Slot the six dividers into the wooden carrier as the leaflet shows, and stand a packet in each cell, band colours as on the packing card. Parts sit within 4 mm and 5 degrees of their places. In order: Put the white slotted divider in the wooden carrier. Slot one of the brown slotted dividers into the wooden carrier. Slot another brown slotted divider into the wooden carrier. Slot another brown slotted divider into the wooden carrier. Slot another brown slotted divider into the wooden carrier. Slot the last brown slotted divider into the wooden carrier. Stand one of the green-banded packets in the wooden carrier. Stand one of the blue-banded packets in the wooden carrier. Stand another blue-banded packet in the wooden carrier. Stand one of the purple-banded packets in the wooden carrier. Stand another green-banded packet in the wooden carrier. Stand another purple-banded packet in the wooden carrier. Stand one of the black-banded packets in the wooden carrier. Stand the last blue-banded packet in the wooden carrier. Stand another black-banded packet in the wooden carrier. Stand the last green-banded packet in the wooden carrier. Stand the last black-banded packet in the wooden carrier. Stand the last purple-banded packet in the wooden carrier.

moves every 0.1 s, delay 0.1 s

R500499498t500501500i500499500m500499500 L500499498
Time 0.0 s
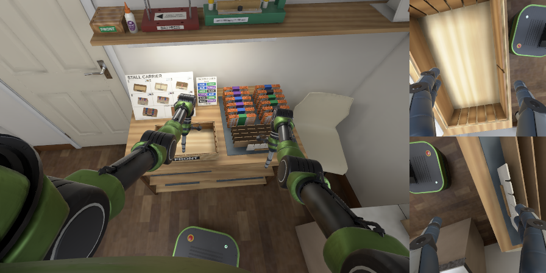C558 R583716359500600500522500598126t500425646i512574647m488574647e569629296 L475716383500600500478500402126t500575645i512426647m488426647e461629320 E512558

R499499499501498501500t500509500i500491500m500491500 L501499500501500499500
R499500500503494502500t500512500i500488500m500488500 L503499502503499497500
R499502501506489504500t500511500i500489500m500489500 L505499504505498494500
R499504502509484505500t500510499i500490499m500490499 L507499506508498491500
R499504502512479506500t500511500i500489500m500489500 L508500507510498490500
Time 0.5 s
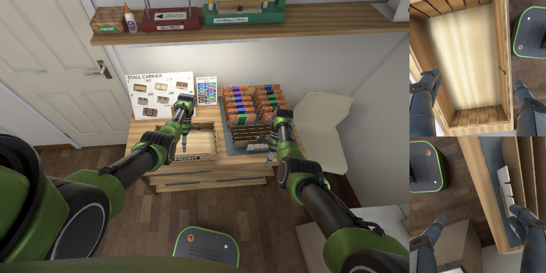C558 R583716359498600502517498599109t500436646i512562647m488562647e569630295 L476716384503600502479503402126t500575645i512426647m488426647e461630319 E512558

R499503501513474506500t500511500i500489500m500489500 L508499506511498489500
R499502499514472506500t500512500i500488500m500488500 L508498503512498490500
R499500497514470506500t500511500i500489500m500489500 L507498500511498491500
R500499495514469505500t500511500i500489500m500489500 L506498496511498492500
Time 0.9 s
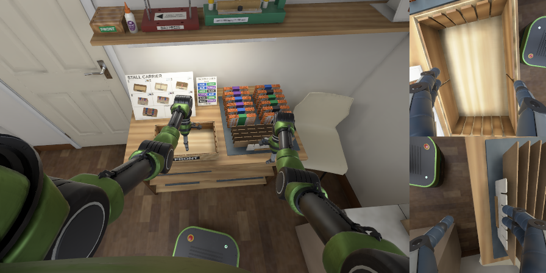C558 R582718360489598514492485599084t500449646i512550647m488550647e568636288 L479716386514598513482516403126t500575645i512426647m488426647e458636313 E512558

R501497493514469504500t500511500i500488500m500488500 L504498492510499494500
R501496490513469502500t500512500i500488500m500488500 L502498486510499496500
R501495487512469501500t500512500i500488500m500488500 L500499482509500497500
R501494484512468500500t500512500i500488500m500488500 L498500477508500498500
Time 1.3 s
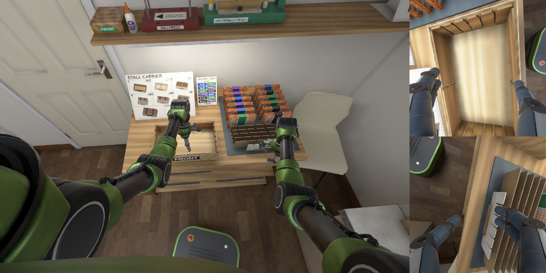C558 R582717359477595523461470587057t500462646i512536647m488536647e567643279 L481716385520595525486528405126t500575645i512426647m488426647e456643304 E512558

R501493481511468499500t500513500i500488500m500488500 L495501473507500500500
R502492478510467498500t500513500i500487500m500487500 L493502468506500501500
R502492475510467497500t500504500i500498500m500498500 L491503464505500502500
R502491472509467496500t500509497i500493498m500493498 L489504460504500503500
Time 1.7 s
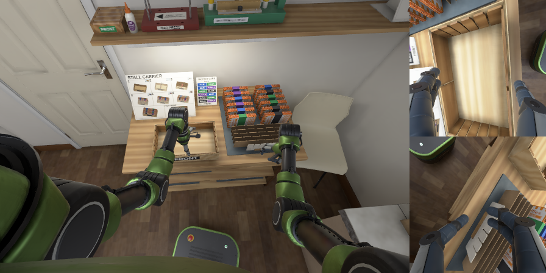C558 R582715354469592525434460563029t500477646i512523647m488523647e565649268 L480716378521592532486536408126t500575645i512426647m488426647e454649291 E512558

R502491470508468495500t500505500i500495500m500495500 L487505457503499504500
R502491467507468493500t500508497i500493498m500493498 L485506453502499504500
R502491465507468493500t500514494i500488496m500488496 L483507450501499505500
R502490463506467492500t500502499i500498499m500498499 L481508448500499505500
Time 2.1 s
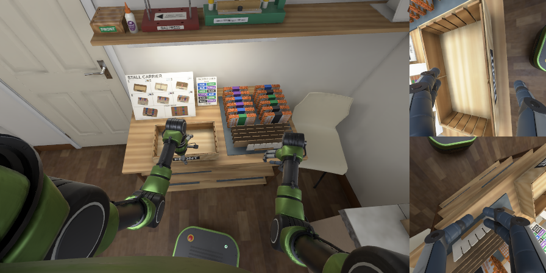C558 R583713346465591522414460532015t500484645i512516646m488516646e562653256 L476718365518592536485539409126t500575645i512426647m488426647e451654276 E512558

R502490461505467491500t500507498i500494498m500494498 L479509445499499505500
R502489459504468490500t500492504i500505503m500505503 L478509443498499505500
R501489457504468489500t500500501i500500501m500500501 L477510440497498505500
R501488456503468489500t500493503i500504502m500504502 L476510439496498505500
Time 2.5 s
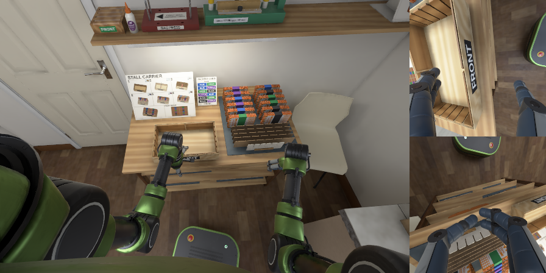C558 R584710334467593515406467496003t500491642i512511644m488511644e558656243 L469720348512593536484537409126t500575645i512426647m488426647e448656260 E512558

R500487455502469488500 L476511437495498505500
R501486456502470488500 L477511437494498505500
R500485456501470487500 L478511436494498504500
R500485456501471487500 L479511435493497503500
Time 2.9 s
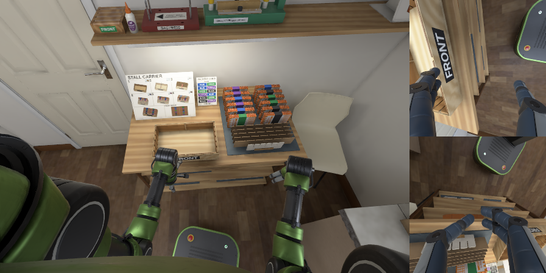C558 R584706320476597507409480463012t500485645i512514646m488514646e553656228 L461724329507595531484532407126t500575645i512426647m488426647e445656244 E512558

R499484457500471487500 L480511435493497503500
R499483459500473487500 L483511437492497502500
R499482463500476488500 L485510440493497501500
R499484469500480489500 L489509448493497500500
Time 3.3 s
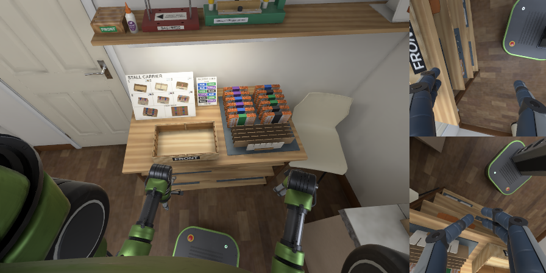C558 R584701307488599502424492436013t500484645i512514646m488514646e548654214 L455728309503597524486525404126t500575645i512426647m488426647e443652229 E512558

R500487475499484491500 L492507458495498500500
R500491483499489494500 L495505472496499500500
hold
L499501494
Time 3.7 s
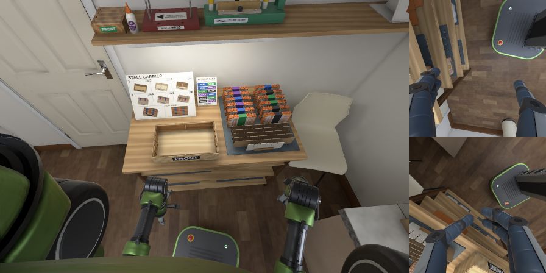C558 R584697298499600500437499422013t500484645i512514646m488514646e544651204 L452730295502598518488519402126t500575645i512426647m488426647e443648220 E512558

hold
hold
hold
hold
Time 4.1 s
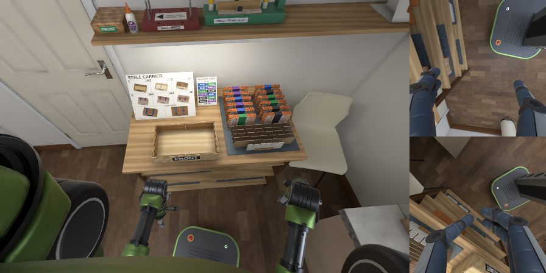C558 R584696297500600500439500421013t500484645i512514646m488514646e544651203 L451731293502598517488517402126t500575645i512426647m488426647e443648218 E512558

hold
E497501
E478504
E449508
E420513
E407515
